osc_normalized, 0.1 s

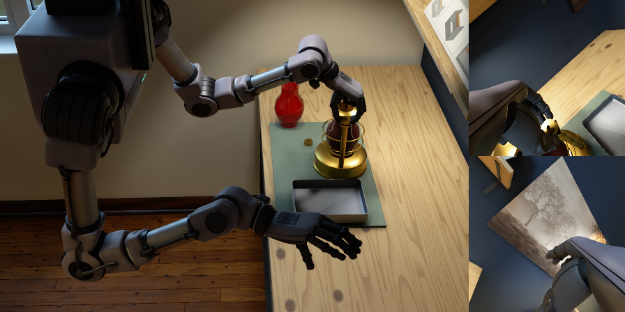R 505 -222 301, 65 -25 -72, 72 -12 69, 96, tips 15 -12 123, 26 105 124, 5 106 125, -16 106 122, -40 102 103. L 553 359 231, 0 0 -100, -100 2 0, 24, tips 15 -27 124, 22 -66 125, 5 -66 125, -11 -40 61, -27 -37 55. Base. Camera 430 -1086 1230, -10 78 -62, 99 11 -2

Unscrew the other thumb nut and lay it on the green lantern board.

[0.000, 0.000, 0.000, 0.000, 0.000, 0.000, -1.00, 0.000, 0.000, 0.000, 0.000, 0.000, 0.000, 0.000, 0.000, 0.000, 0.000, 0.000, 0.000, 0.000, 0.000, 0.000, -0.006, 0.003, 0.001, 0.015, 0.001, -0.334, 0.42, 0.003, 0.007, 0.000, 0.001, -0.012, 0.000, 0.000, -0.008, 0.000, 0.000, 0.000, 0.000, 0.000, 0.000, 0.000, 0.000, 0.000, 0.000]
